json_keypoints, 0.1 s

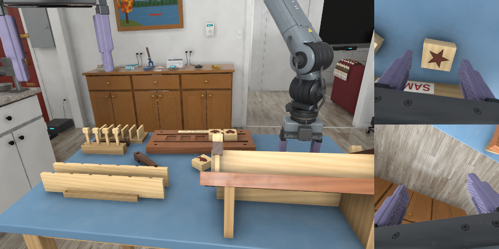R 317 46 1227, 0 0 -100, 0 100 0, 94. L 285 593 900, 0 -1 -100, 63 77 0, 74. Base. Camera 680 42 1263, -83 41 -37, 46 89 -5
{"right": {"points": [317.3, 46.6, 1346.9, 317.5, -10.5, 1226.9, 317.4, 103.5, 1226.8]}, "left": {"points": [285.1, 593.8, 1019.9, 315.2, 629.6, 899.8, 255.4, 556.6, 900.1]}, "base": [0.0, 0.0, 0.000]}

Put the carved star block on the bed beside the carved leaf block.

{"right": {"points": [317.1, 46.5, 1346.7, 317.2, -10.5, 1226.7, 317.1, 103.5, 1226.7]}, "left": {"points": [287.2, 593.8, 1015.8, 317.2, 630.5, 895.9, 258.3, 556.8, 895.7]}, "base": [-0.1, 0.0, 0.000]}
